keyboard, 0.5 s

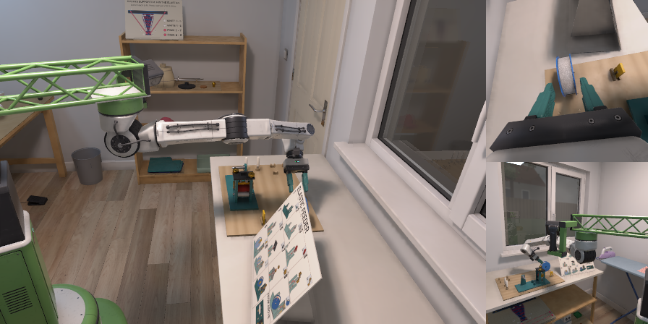R 247 730 1149, 9 71 -70, -99 0 -12, 50. Base. Camera 1659, 2 47 88, 100 -3 0

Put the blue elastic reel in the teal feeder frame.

> d2 f29 s19
